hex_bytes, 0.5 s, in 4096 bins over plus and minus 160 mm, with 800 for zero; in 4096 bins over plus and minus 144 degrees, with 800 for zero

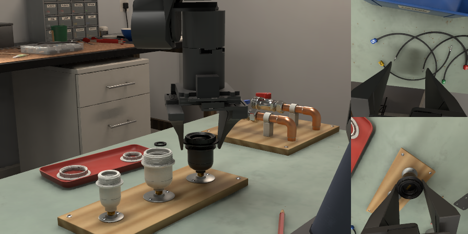R 34 218 740, 0 100 0, 100 0 7, 53. L -377 175 416, 4 100 -2, -71 1 -71, 75. Camera 288, 0 24 97, 100 2 0

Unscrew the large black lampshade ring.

80A8238037FD80183D10E800800800800800800000
